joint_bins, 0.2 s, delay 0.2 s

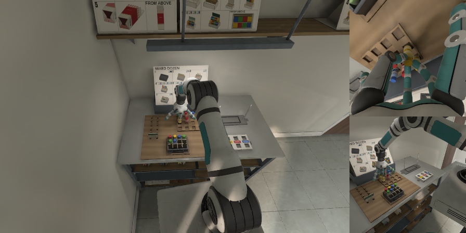R joints -1 64 68 0 48 8, 724 10 110, 0 0 -100, 99 -12 0, 17, tips 0 -14 147, 107 -35 133, 10 14 147, -10 14 147, -107 -35 134. Torso joints 869. Base. Camera 21 174 961, 63 -11 -77, -17 -99 0

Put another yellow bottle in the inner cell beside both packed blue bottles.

125 103 166 128 115 131 2 128 128 128 125 129 130 128 128 128 128 128 128 130 129 129 128 128 128 128
